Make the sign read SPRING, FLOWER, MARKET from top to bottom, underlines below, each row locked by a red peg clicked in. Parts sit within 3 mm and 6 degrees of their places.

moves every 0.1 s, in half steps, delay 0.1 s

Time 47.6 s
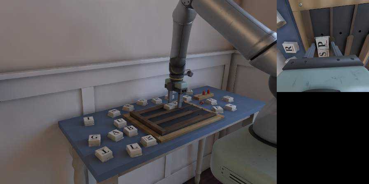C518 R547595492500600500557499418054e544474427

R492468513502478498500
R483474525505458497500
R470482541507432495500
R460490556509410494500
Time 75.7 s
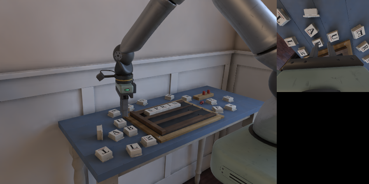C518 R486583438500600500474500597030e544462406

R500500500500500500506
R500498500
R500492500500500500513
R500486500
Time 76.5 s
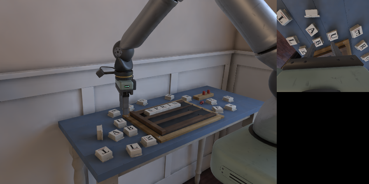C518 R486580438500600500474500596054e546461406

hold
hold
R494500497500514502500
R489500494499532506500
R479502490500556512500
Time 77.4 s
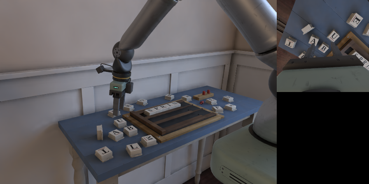C518 R480580435489599504532499595054e544460399

R469506490514598515500e459524397
R469506490516598511500
R470506489519598509500
R475508492519600505500
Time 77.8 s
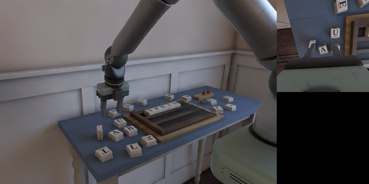C518 R473581433488597523588499548054e535466379

R475508490520600502500
R478508488521598498500
R480510484521598496500
R481512482520598491500
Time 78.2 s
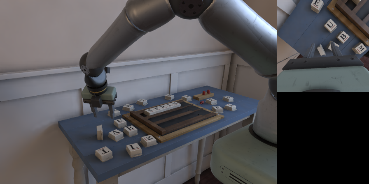C518 R468583431511592538597499475054e523486358

R481512480516598489500
R481512480513596486500
R483512479509588485500
R489510484504566489500
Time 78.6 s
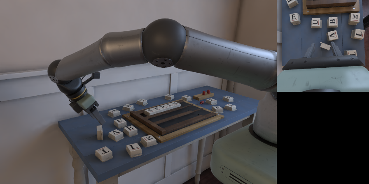C518 R463585426545585529554500416054e512511364

R494506491501542494500
R497502495500520498500
hold
hold
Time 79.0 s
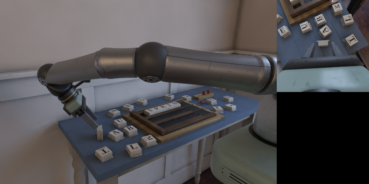C518 R461587423557581513522500403054e508521378

hold
hold
hold
R500510500
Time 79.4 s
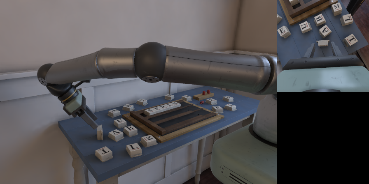C518 R461586423557581513522500402054e508521378

R502522500500502500500
R504540503
R504550503
R502544500
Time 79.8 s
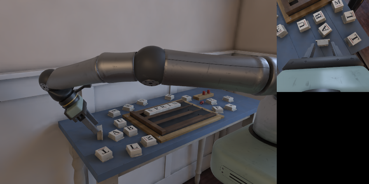C518 R462593424557581513521500402054e508523379

R502528500
R502514502
R500504500
hold
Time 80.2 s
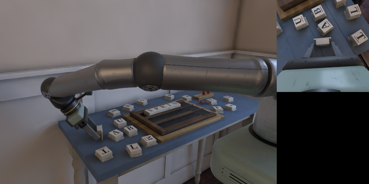C518 R462598424557581513521500402054e508527379

R500500500500500500476
R500500500
hold
hold
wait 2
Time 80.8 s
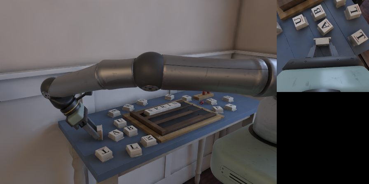C518 R462598424557581513521500402039e508527379

R500484500
R502464502
R509448508499498504500e504460478
R519442518496498509500e510442465
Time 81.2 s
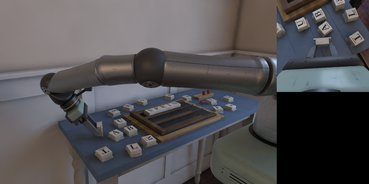C518 R463593424557581513522500402039e508524379

R541454534495496519500e517414458
R562476554493492527500e528400458
R578486565492490535500e535392472
R587490572489490541500e543388495
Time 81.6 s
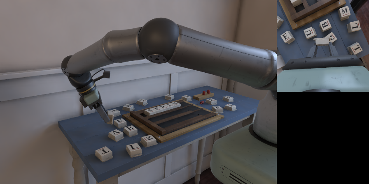C518 R473585433542590511526499403039e512507370

R592492575488490543500
R594494576487490540500
R594494576485488540500
R592494575485488540500
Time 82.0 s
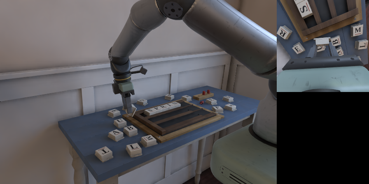C518 R493583449511599503534499406039e522483376

R593496573485490540500e567430613
R591498573483490540500e568450622
R591498573481488539500e568470630
R592498575481488541500e566490632
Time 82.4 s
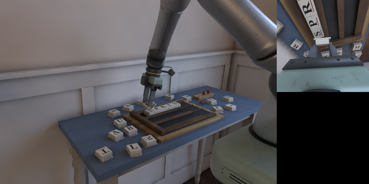C518 R513583466480598491541499409039e536467400

R593500573481488541500e562512631
R593502573481488539500e560530630
R595504574479488539500e564548631
R597506572477488539500e570564630
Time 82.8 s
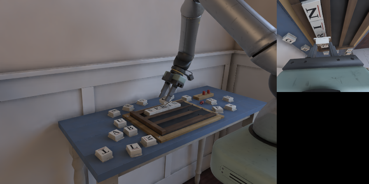C518 R533583482454585474549500413039e550469429

R595506572477490537500e578574621
R592508567478490535500e582580610
R570514551483492527500e567574583
R545520532489496516500
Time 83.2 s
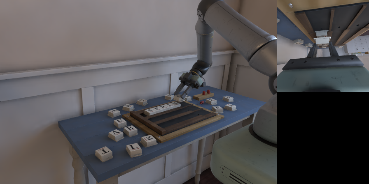C518 R553585497437564457556500417039e567485455

R522522514495498507500
R507522505
R500514502
hold
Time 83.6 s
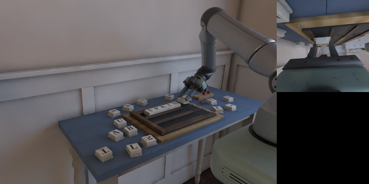C518 R557589500434559453558500418039e573494463

hold
R500502500
R500508500
R500514500
R500516500
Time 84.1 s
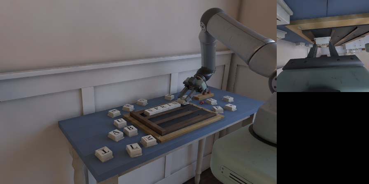C518 R557590500434559454558500418039e573495464

R500516500
R500514500
hold
hold
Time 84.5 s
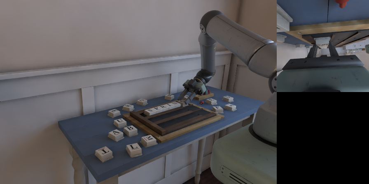C518 R557593500434559453558500418039e573497465

R500504500
hold
R498504500
R489504492
R475504483
R459504470
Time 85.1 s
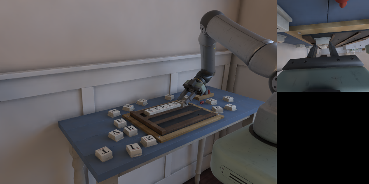C518 R557593499434559454557500418039e573496464

R451502465500500500500
R457502468e471488481
R468502476
R482502487
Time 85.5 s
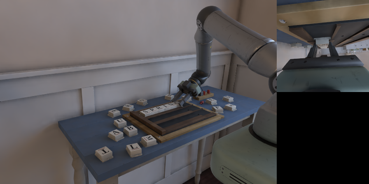C518 R548593493434559454557500418039e568493461

R494502497500500500515
hold
hold
hold
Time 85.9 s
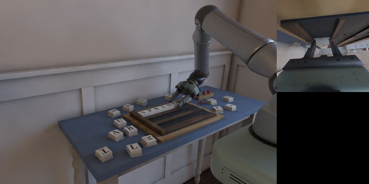C518 R546593491434559454557500418054e566493460

hold
hold
R500484500
R504470499500502498500
R525468498506508489500
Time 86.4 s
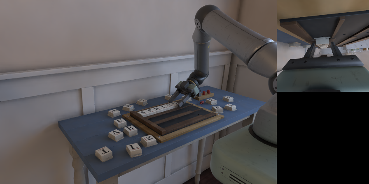C518 R546592491434559454557500418054e567492459

R549476498514514478500
R584486499523522463500
R614494498527530448500e483430438
R631500495525536439500e473440434
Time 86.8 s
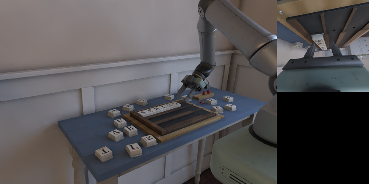C518 R556587491440573467548500412054e567480452

R635506493524538435500e468460440
R635510495517536436500e460482452
R627512494513532439500e451504469
R596512495508524453500
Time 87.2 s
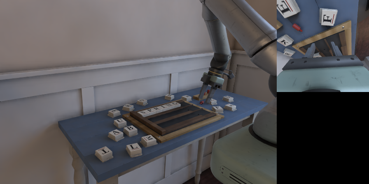C518 R585587490475597494522500402054e560470439

R562508495506516468500
R531504499503508482500
hold
hold
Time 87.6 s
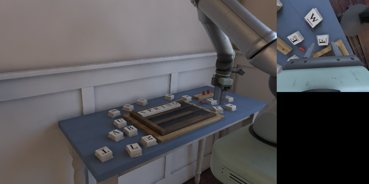C518 R600589489499600500509501400054e554473437

R500502500
hold
R500502500
R500502500
hold
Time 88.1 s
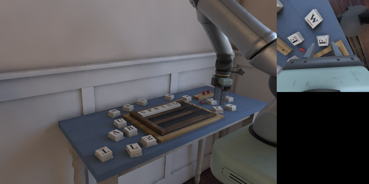C518 R600589489500600500509500400054e553473437

hold
R500508500
R500518500
R500532500
